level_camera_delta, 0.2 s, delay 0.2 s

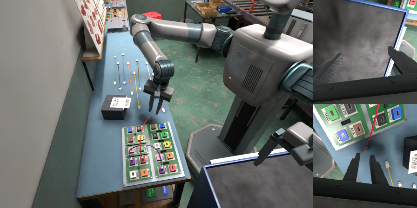R -17 643 615, -17 98 7, -92 -18 34, 27. L 309 446 170, 0 100 0, -47 0 88, 128. Base. Camera 1509, -1 70 72, 100 1 0

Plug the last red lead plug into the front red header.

R486532484503499490500 L500500500500500500500 B500500500
